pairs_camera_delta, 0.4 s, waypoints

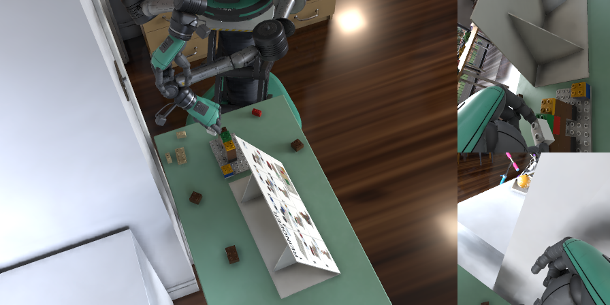R -137 -170 1379, 21 70 69, -87 45 -20, 29, tips 15 16 124, 15 77 125, 7 44 74, -10 40 66, -21 39 59. L -53 -79 1719, 21 33 92, -85 -40 34, 13, tips 16 -28 124, 16 -67 125, 6 -44 63, -10 -43 56, -22 -42 51. Base. Camera 1546, -8 -53 -84

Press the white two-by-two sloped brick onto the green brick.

R: position x=+0 y=+0 z=+0 grip=-1 thumb thumb_x=+0 thumb_y=+0 thumb_z=+0 index index_x=+0 index_y=+1 index_z=+0 middle middle_x=+0 middle_y=+0 middle_z=+0 ring ring_x=+0 ring_y=+0 ring_z=+0 little little_x=+0 little_y=+0 little_z=-1 | L: position x=+10 y=-26 z=-7 rotation rx=-1.3 ry=-12.0 rz=-18.8 grip=-13 thumb thumb_x=+5 thumb_y=-38 thumb_z=-18 index index_x=+5 index_y=+39 index_z=-19 middle middle_x=+0 middle_y=+0 middle_z=+0 ring ring_x=+0 ring_y=+1 ring_z=+0 little little_x=+0 little_y=+0 little_z=+0 | base forward=+0 left=+0 turn_left=+0.0
